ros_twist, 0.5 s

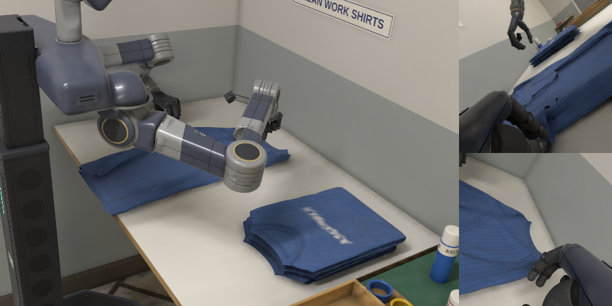R 548 -136 947, 5 5 -100, 70 71 6, 31, tips 15 24 124, 24 70 125, 6 70 125, -10 40 66, -22 40 59. L 466 275 824, 14 -42 -89, -28 85 -45, 0, tips 15 -40 125, 25 -50 126, 7 -50 127, -10 -40 60, -21 -40 55. Base. Camera -379 -1302 1692, 51 72 -47, 84 -54 7

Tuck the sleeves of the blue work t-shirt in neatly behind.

right_twist: {linear: {x: 0.000, y: 0.000, z: 0.000}, angular: {x: 0.00, y: 0.00, z: 0.00}}
right_gripper: {position: 0.031}
right_thumb: {thumb_x: 0.000, thumb_y: 0.000, thumb_z: 0.000}
right_index: {index_x: 0.000, index_y: 0.000, index_z: 0.000}
right_middle: {middle_x: 0.000, middle_y: 0.000, middle_z: 0.000}
right_ring: {ring_x: 0.000, ring_y: 0.000, ring_z: 0.000}
right_little: {little_x: 0.000, little_y: 0.000, little_z: 0.000}
left_twist: {linear: {x: 0.017, y: 0.002, z: 0.053}, angular: {x: 0.05, y: 0.03, z: 0.03}}
left_gripper: {position: 0.000}
left_thumb: {thumb_x: 0.000, thumb_y: 0.000, thumb_z: 0.000}
left_index: {index_x: 0.000, index_y: 0.000, index_z: 0.000}
left_middle: {middle_x: 0.000, middle_y: 0.000, middle_z: 0.000}
left_ring: {ring_x: 0.000, ring_y: 0.000, ring_z: -0.003}
left_little: {little_x: -0.001, little_y: -0.002, little_z: -0.005}
cmd_vel: {linear: {x: 0.000, y: 0.000}, angular: {z: 0.000}}
